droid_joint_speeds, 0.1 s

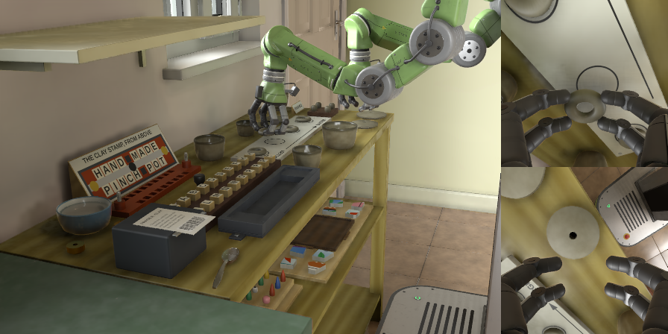R joints -17 -52 82 81 123 143 -5, 350 -116 61, 0 0 -100, -82 57 0, 48, tips 19 -32 131, 18 32 131, -18 32 131, -18 -32 131. L joints -11 6 33 74 122 136 102, 550 133 34, 13 8 -99, -81 58 -5, 33, tips 19 25 130, 18 -24 130, -18 -23 130, -18 24 131. Torso joints 685. Base. Camera -65 1593 453, 40 -86 -31, -91 -41 -3

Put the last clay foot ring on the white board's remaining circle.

[0.00, 0.01, 0.00, -0.01, 0.00, 0.00, 0.00, 0.62, 0.000, 0.000, 0.000, 0.000, 0.000, 0.000, 0.000, 0.000, 0.000, 0.000, 0.000, 0.000, -0.04, -0.19, 0.09, 0.16, -0.08, 0.11, -0.04, 0.86, 0.000, 0.000, 0.000, 0.000, 0.000, 0.000, 0.000, 0.000, 0.000, 0.000, 0.000, 0.000, 0.000, 0.000, 0.000, 0.00]
